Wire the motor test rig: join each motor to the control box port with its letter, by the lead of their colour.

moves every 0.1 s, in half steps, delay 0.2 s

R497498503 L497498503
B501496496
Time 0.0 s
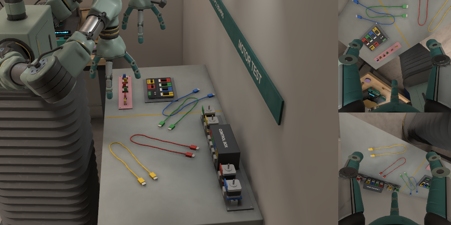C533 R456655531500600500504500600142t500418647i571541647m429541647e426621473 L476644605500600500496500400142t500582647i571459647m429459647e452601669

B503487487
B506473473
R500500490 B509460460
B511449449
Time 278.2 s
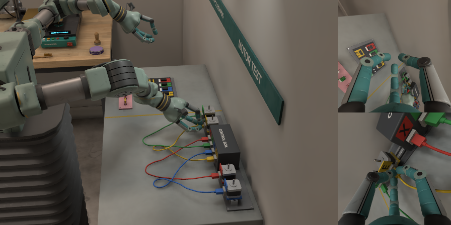C533 R526716560579561507440579495004t500497644i513505645m487505645e464638502 L482667647573564522562423519021t500518647i516491647m484491646e383644674

R510502495
R512504495
R512506495
R510502495
R510496495
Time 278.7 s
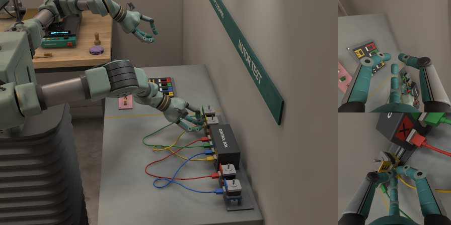C533 R526717560579561507440579495004t500497644i513505645m487505645e464638502 L482667647573564522562423519021t500518647i516491647m484491646e383644673

R510490495
hold
hold
R508500495
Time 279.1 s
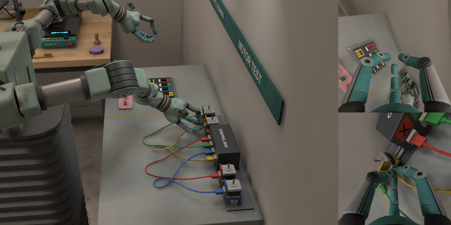C533 R526717560579561507440580495004t500497644i513505645m487505645e464638502 L482667647573564522562423519021t500518647i516491647m484491646e383644674

R508506495
hold
hold
R508498495
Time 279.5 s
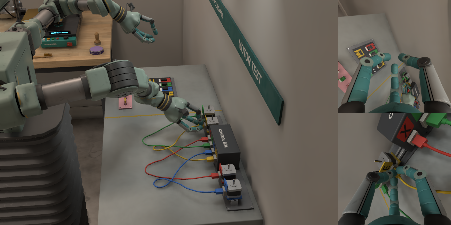C533 R526716560579561507439579495004t500497644i513505645m487505645e464638502 L482667647573564522562423519021t500518647i516491647m484491646e383644674

R508492495
hold
R508492495
R508496495
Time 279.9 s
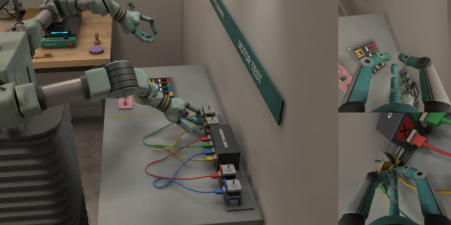C533 R526717560579561507440580495004t500497644i513505645m487505645e464638502 L482667647573564522562423519021t500518647i516491647m484491646e383644674

R508498495
hold
hold
hold
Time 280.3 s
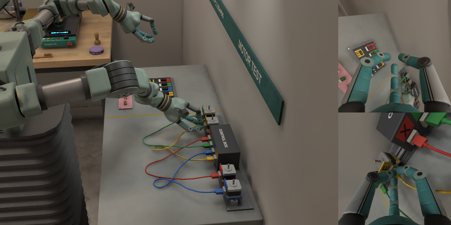C533 R526717560579561507439579495004t500497644i513505645m487505645e464638502 L482667647573564522562423519021t500518647i516491647m484491646e383644674

R502498496i475494485m524493486
R496498498t500501499i478494487m522494487e497498508
R494496499t500501500i479495489m520495489
R492496499t500501500i480495490m519496490
Rt500501500i481496490
Ri481496490m518496491
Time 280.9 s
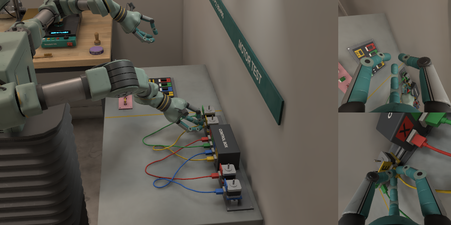C533 R526717560579560507440580495005t500497644i513505645m487505645e464637502 L483667647573564522562424519021t500518647i516491647m484491646e383644673

Rt500501499i482496490
Ri482496491m517496492
hold
Rt500501500i482497491m517497492
Ri491498496m509498496
Rt500501500i499500500m500500499
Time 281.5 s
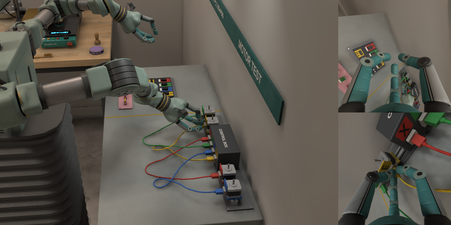C533 R526717560580560506440580495006t500496645i514504646m486505646e464637503 L483667647573564522562423519021t500518647i516491647m484491646e383644674

Rt500499500i501501500m499501500
Rt500497500i502502500m498502500
Rt500496500i503502500m497502500
Rt500487500i506505499m493505500
Rt500486501i507507500m494505501
Rt500488501i504505500m497504501
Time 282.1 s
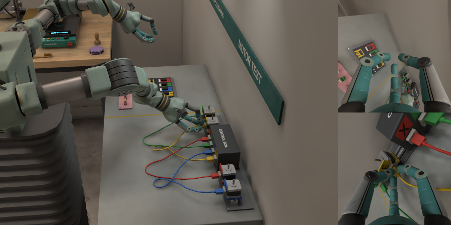C533 R525716560579560507440580495013t500492645i517506646m484507646e464637503 L483667647573564522562423519021t500518647i516491647m484491646e383644674

Ri500502501m501502501
hold
R494496497t500499500m501500500
R485492496
R473484495
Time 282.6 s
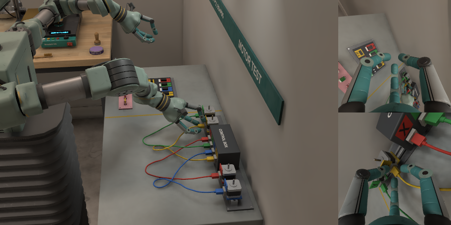C533 R526717560579560507440580495029t500478646i521511647m480511647e464637503 L483667647573564522562424519021t500518647i516491647m484491646e383644674

R461470494
R453452493
R449432493
R447414494e483420494
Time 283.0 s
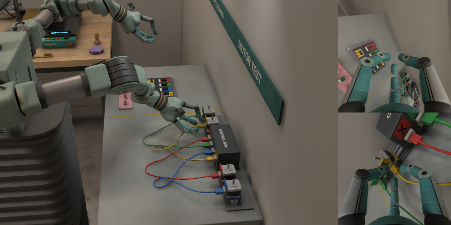C533 R523715560580560507440580495029t500478646i520511647m481511647e464634502 L483667647573564522562424519021t500518647i516491647m484491646e383644674

R445406494e479414492
R441402494e475412493
R437404493e473416491
R435404491e469416491
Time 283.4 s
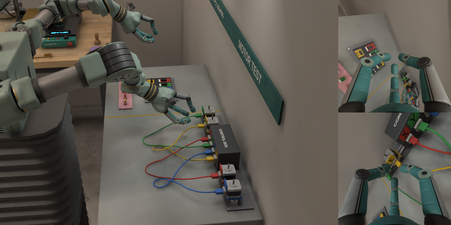C533 R515703559580560507440580495029t500478646i520511647m481511647e461622501 L483667647573564522562424519021t500518647i516491647m484491646e383644674

R433406491
R437418493
R447434494
R463456496
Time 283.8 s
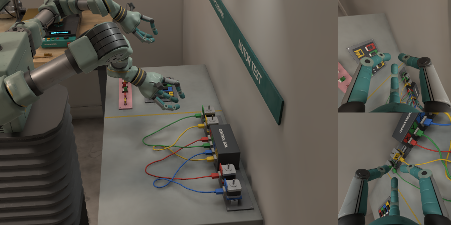C533 R505688558580560507440580495029t500478646i520511647m481511647e457608499 L483667647573564522562423519021t500518647i516491647m484491646e383644674

hold
hold
hold
hold
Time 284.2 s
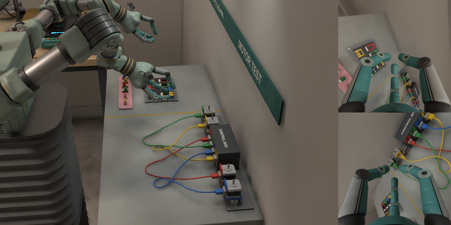C533 R498680558580560507440580495029t500478646i520511647m481511647e453601498 L483667647573564522562423519021t500518647i516491647m484491646e383644674

hold
R498496496
hold
hold
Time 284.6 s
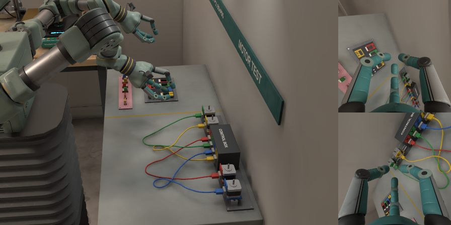C533 R498680558579560506440580495029t500478646i520511647m481511647e453601498 L483667647573564522562424519021t500518647i516491647m484491646e383644674

hold
hold
hold
hold
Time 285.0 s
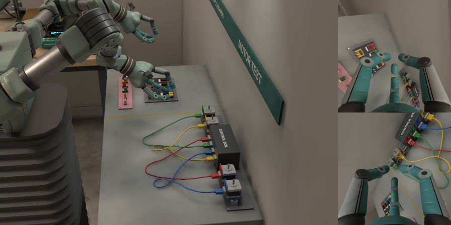C533 R498680558579560506440580495029t500478646i520511647m481511647e453601498 L483667647573564522562423519021t500518647i516491647m484491646e383644674

done
